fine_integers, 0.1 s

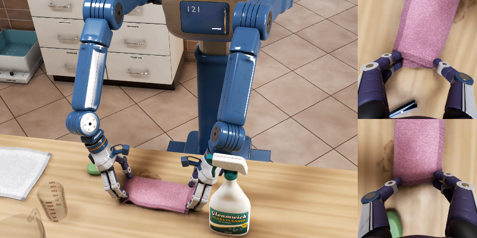R 672 -162 23, 7 42 -90, 100 3 9, 66, tips 0 -42 145, 12 41 147, -12 41 146. L 678 39 22, 10 -40 -91, -98 -20 -2, 66, tips 0 42 145, 12 -40 147, -12 -41 146. Camera 1586 227 1113, -73 -17 -66, -19 98 -5
67188,-16170,2302,-19674,-20634,-5309,6571,0,-4187,14536,1152,4081,14654,-1152,4107,14642,67754,3923,2198,22041,-18101,4954,6609,0,4246,14550,1152,-4042,14660,-1151,-4104,14615

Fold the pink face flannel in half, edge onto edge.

67284,-15917,2527,-19705,-22002,-5264,6658,0,-4261,14556,1151,4116,14656,-1152,4138,14666,67592,3882,1872,22002,-18068,4849,8358,0,5085,14545,1152,-4955,14651,-1151,-5104,14615
